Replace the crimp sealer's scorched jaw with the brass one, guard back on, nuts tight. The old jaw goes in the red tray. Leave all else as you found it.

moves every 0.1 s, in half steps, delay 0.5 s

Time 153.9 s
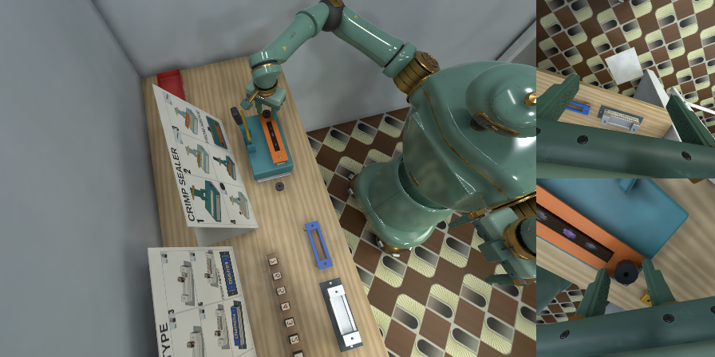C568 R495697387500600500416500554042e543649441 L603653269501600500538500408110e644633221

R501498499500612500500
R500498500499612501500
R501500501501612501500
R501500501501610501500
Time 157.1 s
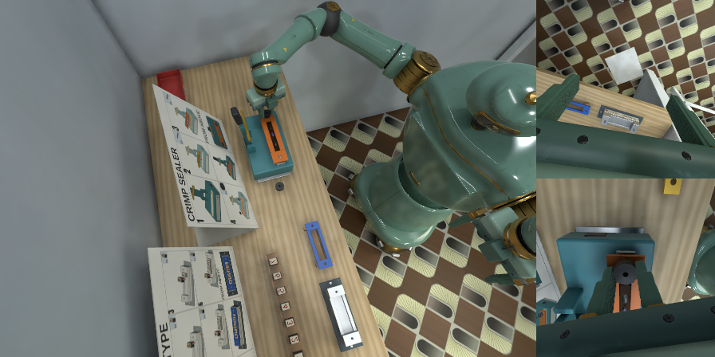C568 R495697387499600500575501566026e542653441 L603653269501600500538500408110e644633221

R503498500503388497500
R503498500503388497500
R503498500501390499500
R503498500501390499500
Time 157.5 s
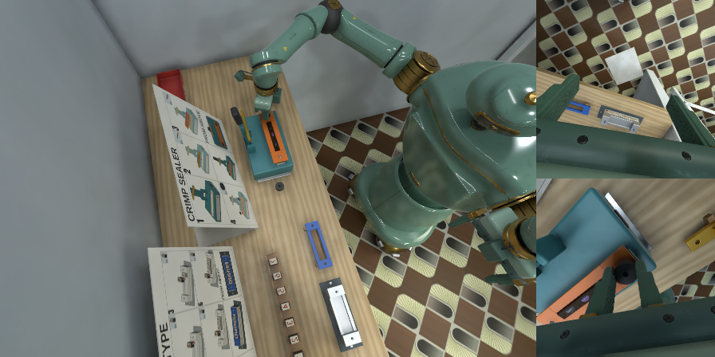C568 R495697387499600499511501599026e543651441 L603653269501600500538500408110e644633221

R503498500501388499500
R503498500501388499500
R503498500501390499500
R503498500501390499500
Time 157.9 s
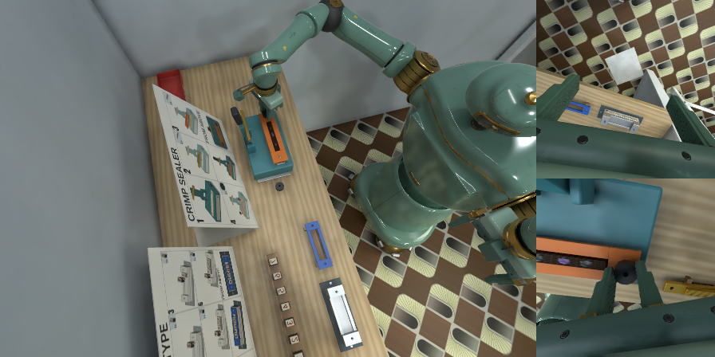C568 R495697387500600500425500567026e543649441 L603653269501600500538500408110e644633221

R503498500501388499500
R503498500501388499500
R503498500501388499500e503484494
R503498500501388499500
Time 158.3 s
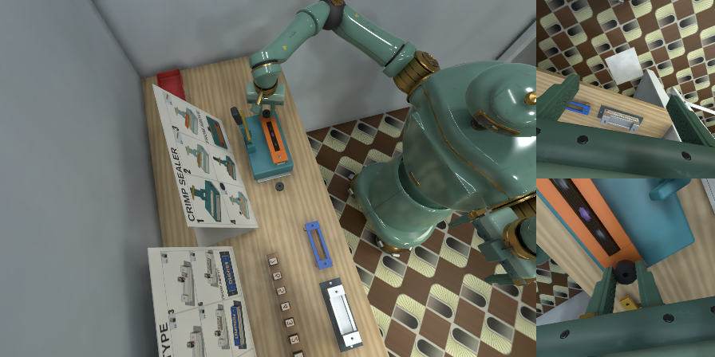C568 R495697387500600500400500499026e544647441 L603653269501600500538500408110e644633221

R503498500501396499500
R503498500501436499500
R503498500501478499500
hold
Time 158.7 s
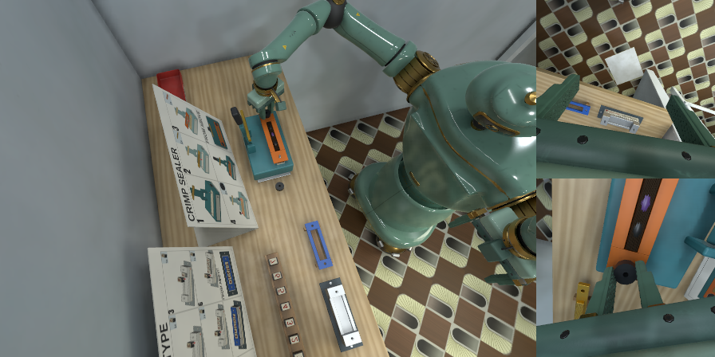C568 R495697387499600499443499418026e544645440 L603653269501600500538500408110e644633221

hold
R503498500501502499516
hold
hold
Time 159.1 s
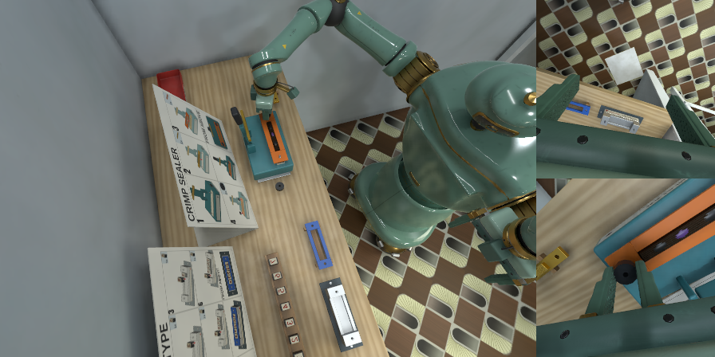C568 R495697387499600499489499401026e545644440 L603653269501600500538500408110e644633221

hold
R501498501500508500500
R501498501500546500500
R501500501501588501500
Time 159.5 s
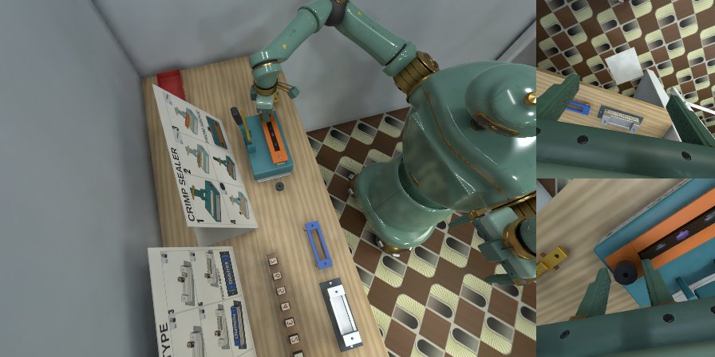C568 R495697387500600500489500401042e544644440 L603653269501600500538500408110e644633221

R500500500501608501500
R500498500499610501500
R501498501499612501500
R501498501501610501500
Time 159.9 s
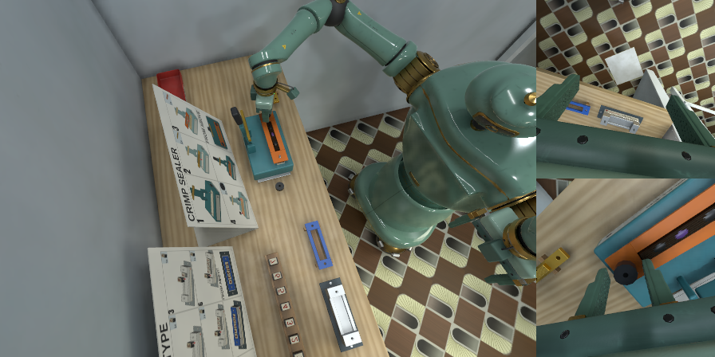C568 R495697387500600500482500402042e544644440 L603653269501600500538500408110e644633221

R501498499501612501500
R501500499499612501500
R501500501499612501500e500504503
R501498501501610501500
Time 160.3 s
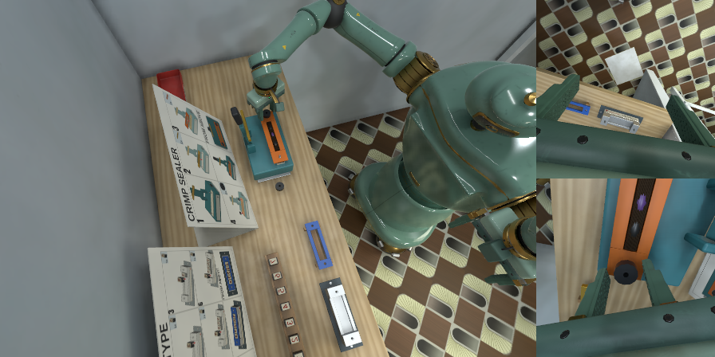C568 R495697387500600500411500454042e544646440 L603653269501600500538500408110e644633221

R501498499501610501500
R500500500499612501500
R500498500499612501500
R501498501501610501500
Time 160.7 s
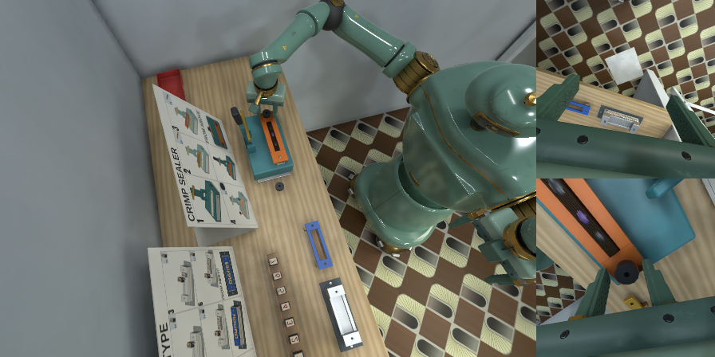C568 R495697387500600500404500526042e543648440 L603653269501600500538500408110e644633221

R501498501501610501500
R503500500500610500500
R500500500499612501500
R500500500500610503500
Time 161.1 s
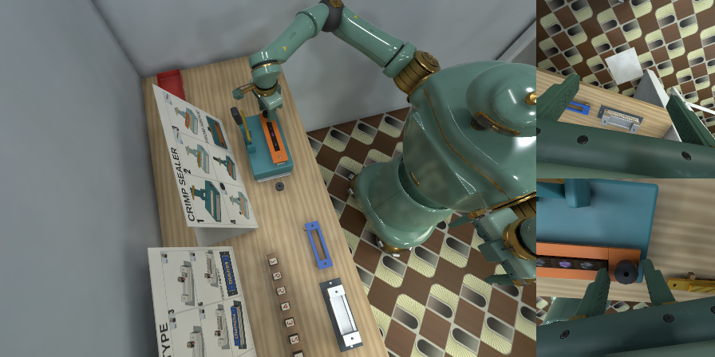C568 R495697387500600500465500594042e543650441 L603653269501600500538500408110e644633221

R501498501501610501500e497502497
R503498500500612500500
R501498499500612500500
R500500500500612500500
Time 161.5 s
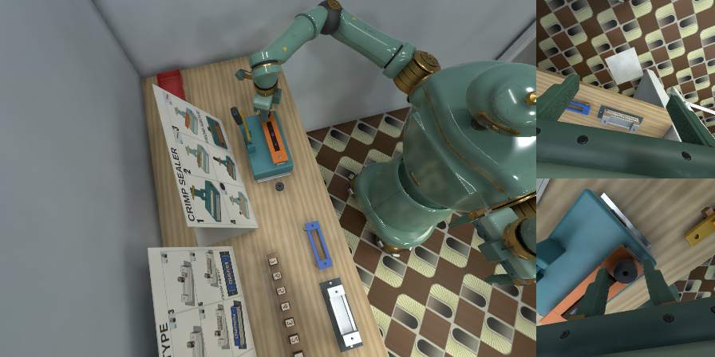C568 R495697387500600500537500593042e542652441 L603653269501600500538500408110e644633221

R501500501499610501500
R501498501500610503500
R503498500500612500500
R501500499500604500500
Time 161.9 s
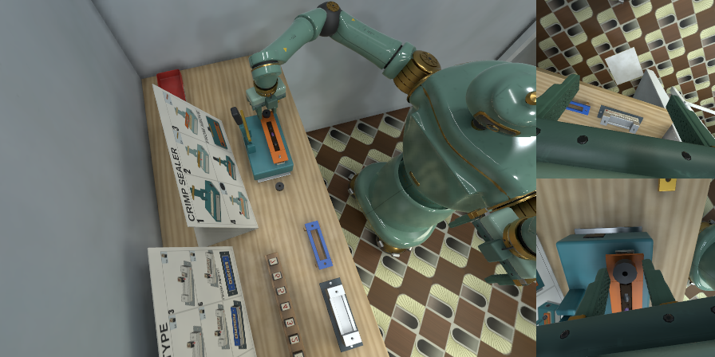C568 R495697387500600500597500523042e542654441 L603653269501600500538500408110e644633221

R500500500500564500500
hold
R503498500500502500500
hold
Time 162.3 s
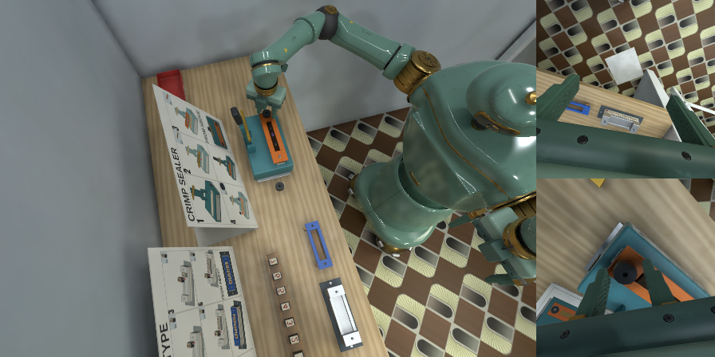C568 R495697387500600500582500443042e541657441 L603653269501600500538500408110e644633221

hold
R500498500500500500460
R500498500500500500460
R501498501500498500472
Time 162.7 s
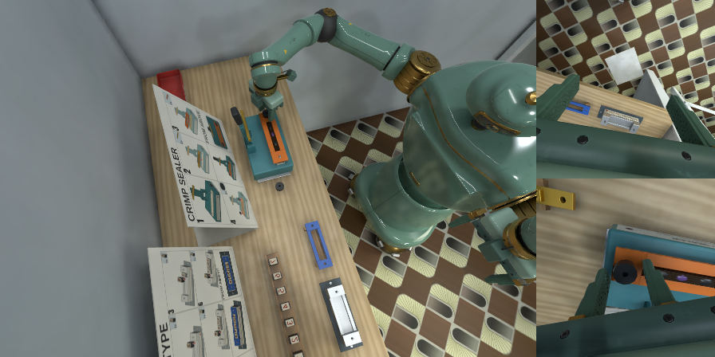C568 R495697387500600500562500422042e541658440 L603653269501600500538500408110e644633221

R503498500
R503498500500492500500
R503498500500454500500
R501498499500412500500
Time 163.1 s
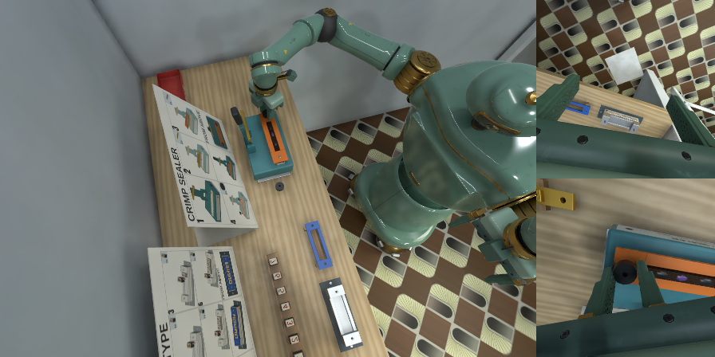C568 R495697387500600500562500422026e541658440 L603653269501600500538500408110e644633221

R503498500500392500500
R503498500501388499500
R503498500501388499500
R503498500500388497500
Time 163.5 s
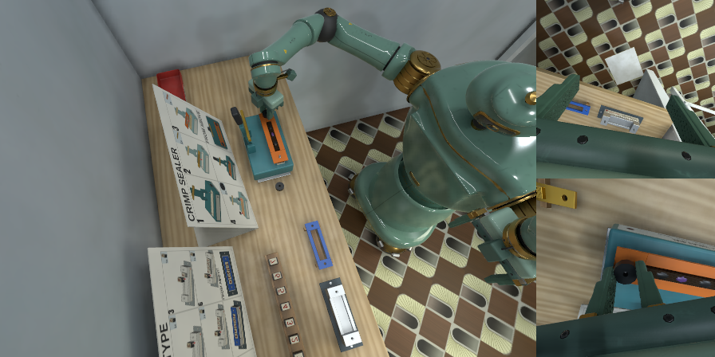C568 R495697387500600500573500432026e541658441 L603653269501600500538500408110e644633221

R503498500500388497500
R503496500500388497500
R503496500501388499500e502478496
R503496500501390499500
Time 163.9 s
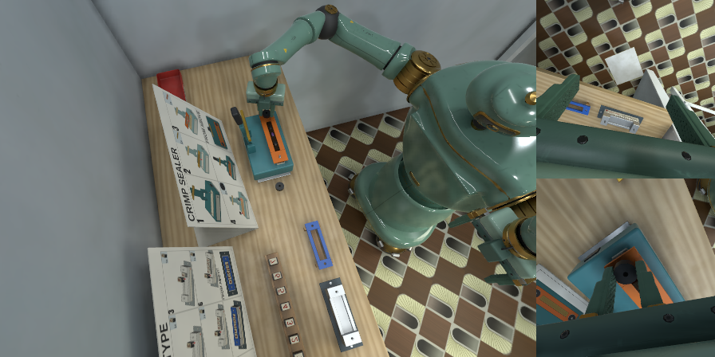C568 R495697387500600500600500508026e542655441 L603653269501600500538500408110e644633221

R503496500501390499500
R503496500501390499500
R503496500501390499500
R503496500501388499500
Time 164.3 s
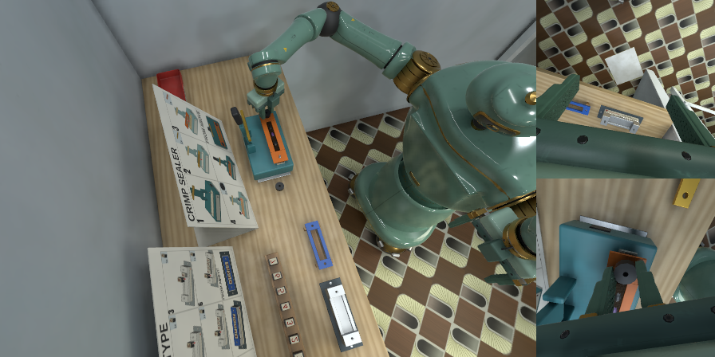C568 R495697387500600500567501574026e542653441 L603653269501600500538500408110e644633221

R501496501503388497500
R501496501503390497500
R501494501501390499500
R501494501500390500500
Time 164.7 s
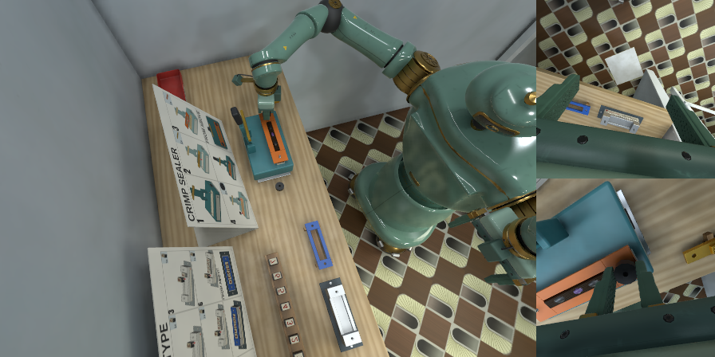C568 R495697387499600499480501598026e543650441 L603653269501600500538500408110e644633221

R500494500500388500500
R500494500500388500500
R501494501500388500500
R501494501501388499500
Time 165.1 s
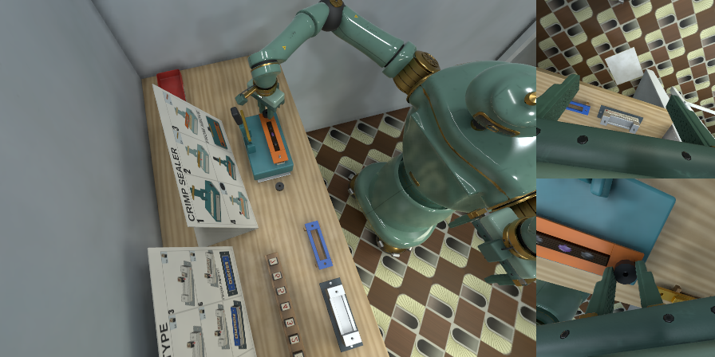C568 R495697387500600500413500550026e543648440 L603653269501600500538500408110e644633221

R501494501501390499500
R500494500501390499500
R500494500501388499500e504484496
R501494501501396499500
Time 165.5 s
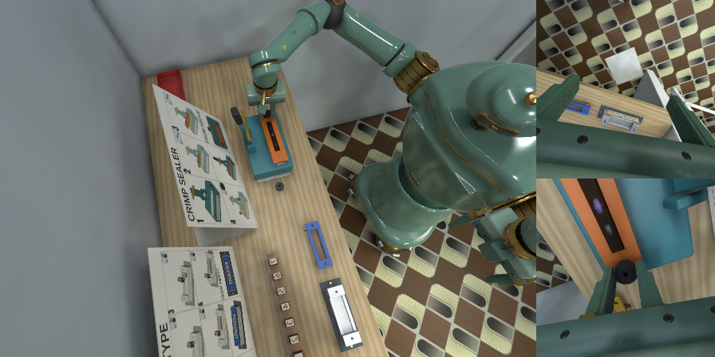C568 R495697387500600500405500468026e544646440 L603653269501600500538500408110e644633221

R501494501501436499500
R501494501501478499500
hold
hold
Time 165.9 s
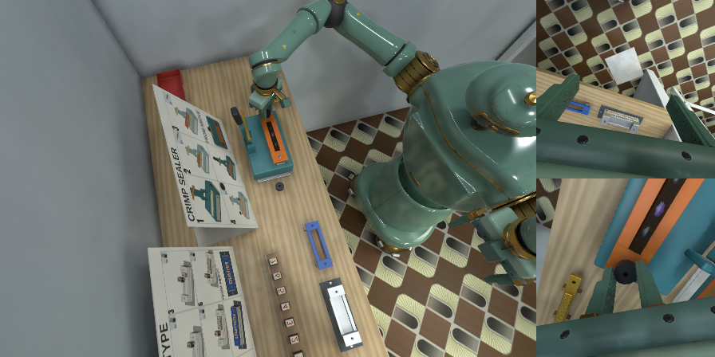C568 R495697387500600500461499408026e544644440 L603653269501600500538500408110e644633221

R500494500501500499516
hold
hold
R501498501
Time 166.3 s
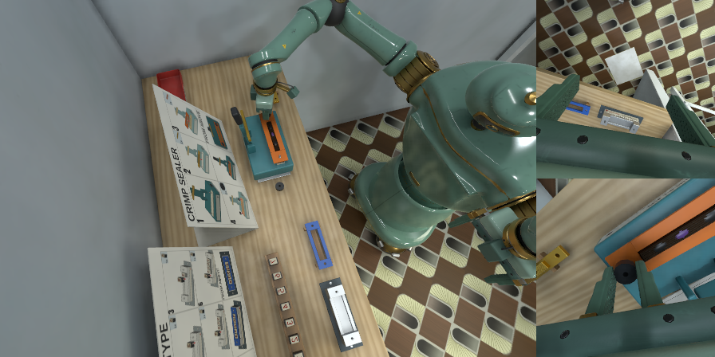C568 R495697387500600500489500401026e544643440 L603653269501600500538500408110e644633221

R501500501500508500500
R501500501500548500500
R501500501501590501500
R501500501501610501500
R503498500499612501500
